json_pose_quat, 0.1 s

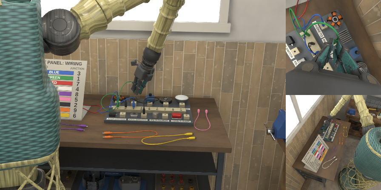R 604 -570 118, 35 25 -90, 55 -83 -2, 10. Base. Camera -1227 -275 775, 92 -16 -35, -17 -99 2
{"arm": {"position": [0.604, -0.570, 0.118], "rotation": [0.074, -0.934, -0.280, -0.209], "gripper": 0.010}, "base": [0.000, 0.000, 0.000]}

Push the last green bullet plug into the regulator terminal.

{"arm": {"position": [0.604, -0.570, 0.093], "rotation": [0.081, -0.922, -0.266, -0.269], "gripper": 0.000}}
